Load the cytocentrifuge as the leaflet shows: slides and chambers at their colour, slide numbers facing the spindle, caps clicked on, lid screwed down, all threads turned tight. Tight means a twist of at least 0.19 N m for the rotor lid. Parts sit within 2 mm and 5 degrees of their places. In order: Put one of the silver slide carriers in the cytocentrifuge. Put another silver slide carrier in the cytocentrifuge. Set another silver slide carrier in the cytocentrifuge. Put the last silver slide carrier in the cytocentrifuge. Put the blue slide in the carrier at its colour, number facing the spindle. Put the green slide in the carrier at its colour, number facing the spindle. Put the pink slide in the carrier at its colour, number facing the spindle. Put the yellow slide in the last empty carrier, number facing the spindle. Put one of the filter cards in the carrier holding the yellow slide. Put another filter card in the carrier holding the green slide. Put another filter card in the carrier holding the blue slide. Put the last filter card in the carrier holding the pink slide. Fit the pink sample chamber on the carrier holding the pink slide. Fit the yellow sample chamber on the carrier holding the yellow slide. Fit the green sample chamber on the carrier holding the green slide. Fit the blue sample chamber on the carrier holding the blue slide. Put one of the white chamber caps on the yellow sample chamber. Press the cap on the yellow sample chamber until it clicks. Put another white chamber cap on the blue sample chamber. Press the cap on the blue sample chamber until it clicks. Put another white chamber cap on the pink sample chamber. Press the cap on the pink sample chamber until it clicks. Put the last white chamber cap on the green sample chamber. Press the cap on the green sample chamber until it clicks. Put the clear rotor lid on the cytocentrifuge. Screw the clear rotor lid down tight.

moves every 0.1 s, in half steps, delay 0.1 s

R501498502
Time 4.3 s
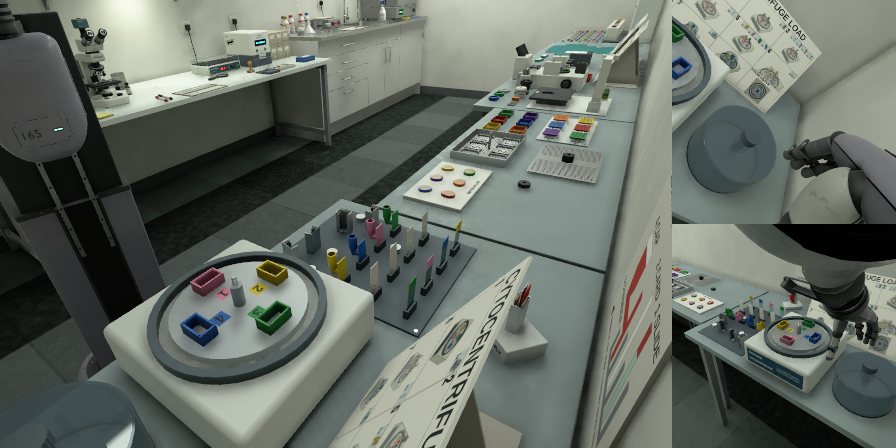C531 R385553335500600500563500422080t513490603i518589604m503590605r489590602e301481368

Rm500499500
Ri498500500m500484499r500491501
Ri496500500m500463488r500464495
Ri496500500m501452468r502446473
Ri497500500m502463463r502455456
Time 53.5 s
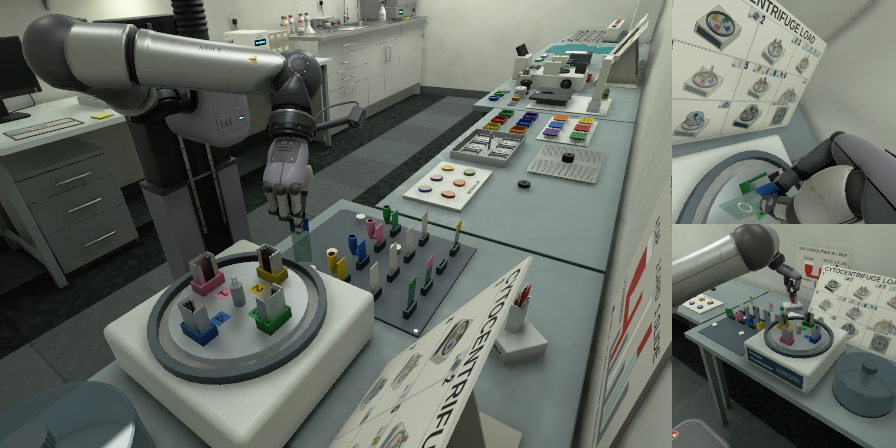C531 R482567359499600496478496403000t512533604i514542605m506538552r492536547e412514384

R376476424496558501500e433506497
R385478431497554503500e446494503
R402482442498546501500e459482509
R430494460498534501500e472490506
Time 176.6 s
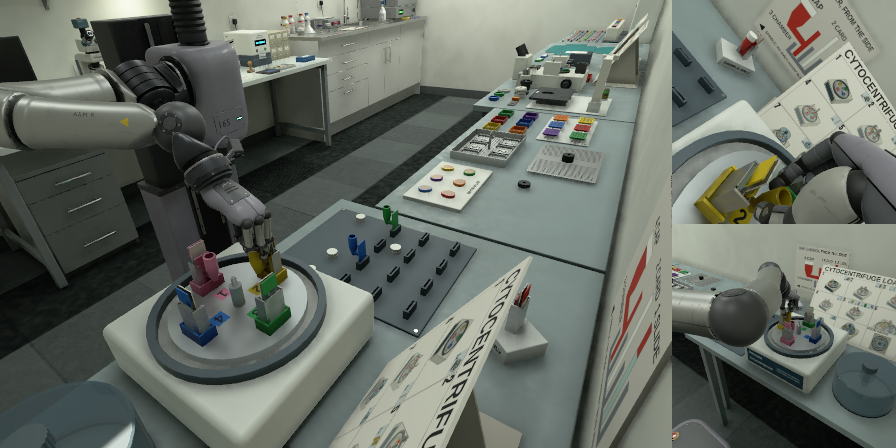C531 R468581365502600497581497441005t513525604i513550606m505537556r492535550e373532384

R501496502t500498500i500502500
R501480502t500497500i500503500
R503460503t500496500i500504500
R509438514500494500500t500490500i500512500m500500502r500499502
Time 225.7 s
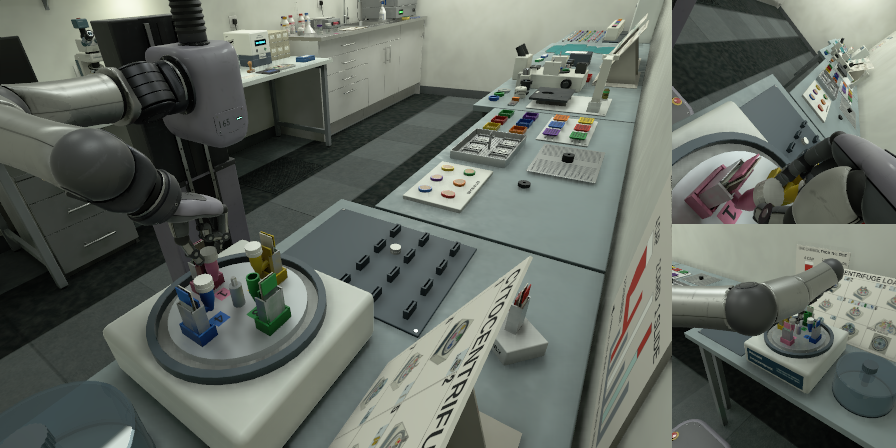C531 R452577361501600503557497582009t513524605i512556605m506537554r492536548e381532381

hold
Rt500504499i501496499
Rt501500500i500499500
R501500502500502500500t500498500i500502500
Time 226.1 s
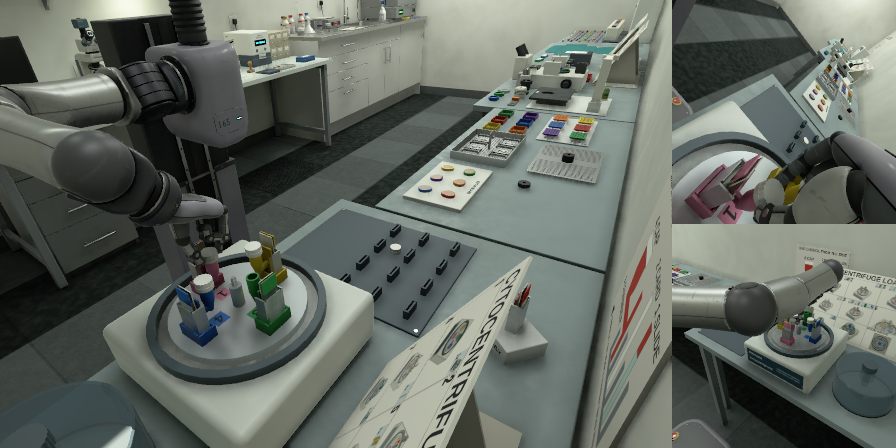C531 R452578361501600503557497582009t512524605i512556605m506537554r492536548e381532381

R501498502498502501500t500497500i500503500
R501482502496500501500t500496500i500504500
R497468499494500502500t500492500i500507500m500500502r500499502
R488468485494498502500t500494500i500504500m500500505r500499504
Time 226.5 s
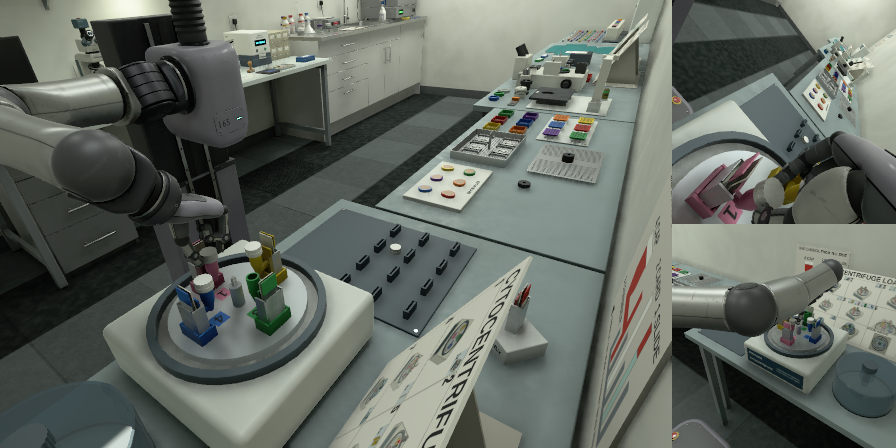C531 R452577361500600503558498582013t512521605i512559605m506537554r492536548e381532381

R478482474r500498505
R480502475m500500505r500499505
R491516486t501500499m500500504
R501522496r500500502
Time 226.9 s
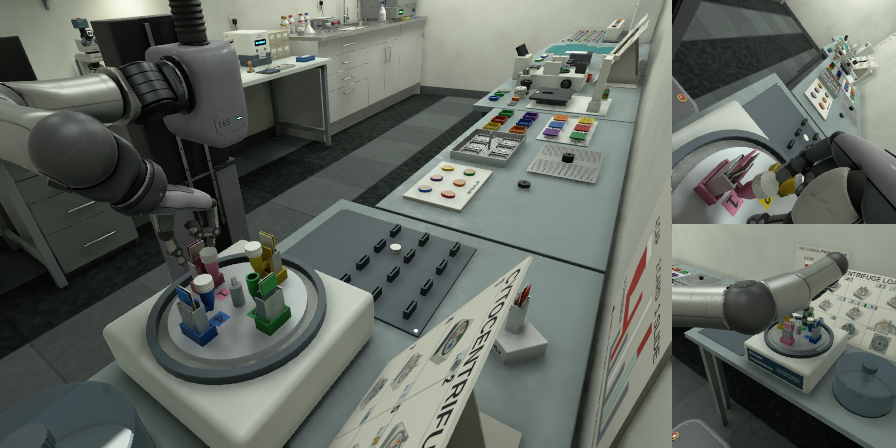C531 R449574357500600500557500582021t512516605i512563605m506537559r492534553e381531381

R504526499
R502532499r500500501
R501538497
R501538496
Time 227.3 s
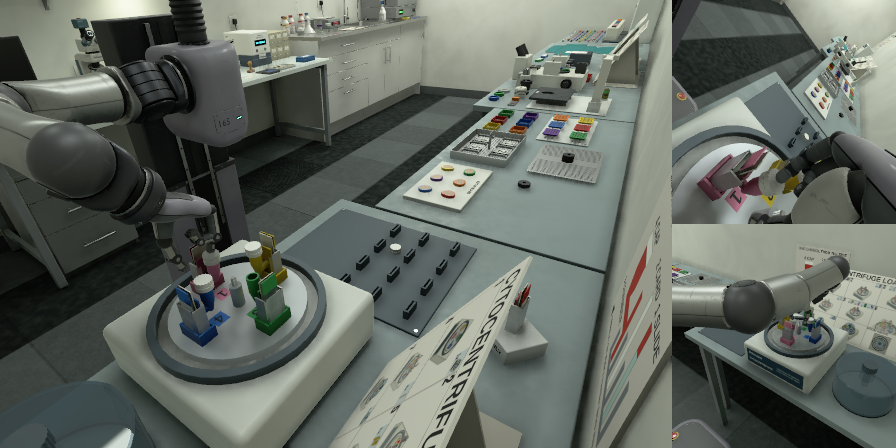C531 R449575357501600501557499582020t513516604i512562605m506537562r492534555e381531381

R498536494
R496526495i501503502
R494514496i501504502
R495496498i501504502
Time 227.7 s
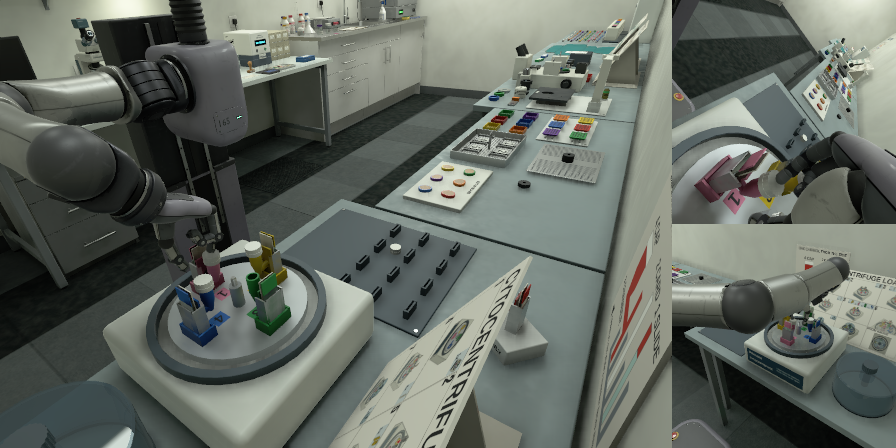C531 R450576357502600501557498582019t513516604i512560604m506537562r492534555e382531381

R496480499i501504502
R497470503e496500501
R499464504i500500501
Ri500498499
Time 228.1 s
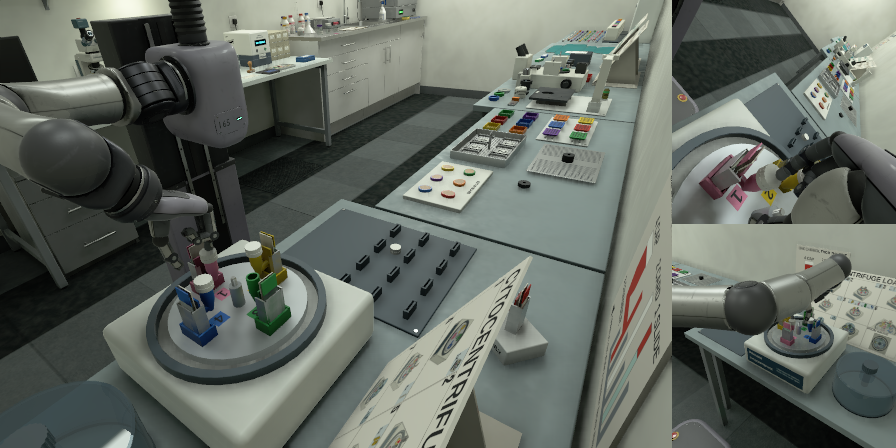C531 R449573356500600501557499582022t513516604i513565606m506537562r492534555e381531381

R501488502
Ri500498499
hold
hold
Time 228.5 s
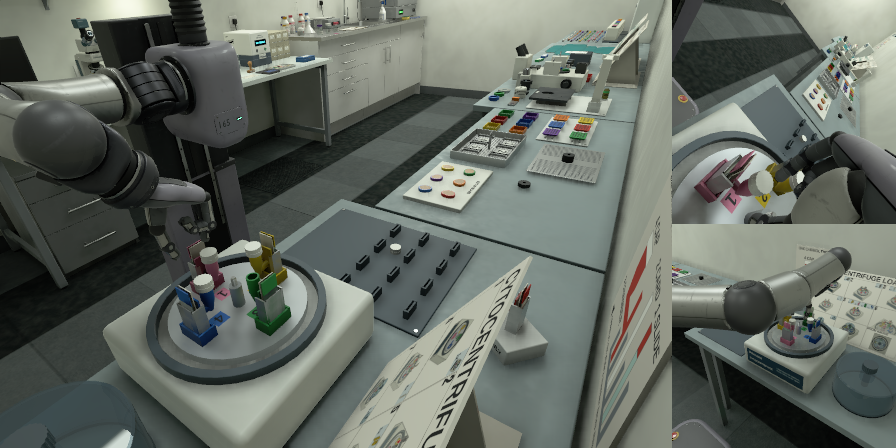C531 R449570356500600500557500582021t513516604i513563605m506537562r492534555e381531381

R507486508t500497500i500503500
R516476515
R543480535
R570492557
R594504576
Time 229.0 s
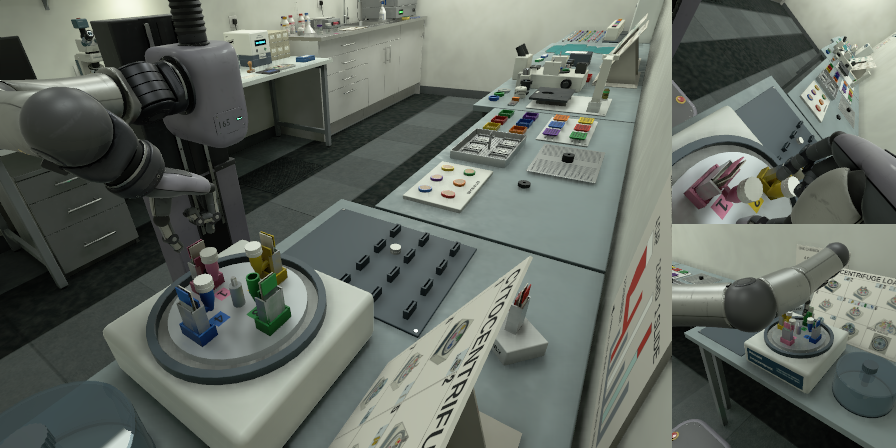C531 R451568359500600500557500582024t513514604i513565605m506537562r492534555e382530381

R609510588
R613514593
R615520594e572484493
R613528593e579490495
